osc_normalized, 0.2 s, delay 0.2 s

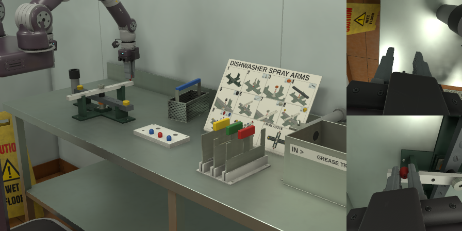R 541 -110 930, -1 -1 -100, -97 -26 1, 17. L 386 327 938, 0 0 -100, 0 -100 0, 38. Base. Camera -827 -1891 1494, 64 70 -32, 73 -68 -2

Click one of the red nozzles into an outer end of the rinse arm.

[0.023, 0.053, 0.008, 0.000, 0.000, 0.000, 1.00, 0.001, 0.002, -0.001, -0.003, 0.000, 0.000, 0.20, 0.000, 0.000, 0.000]
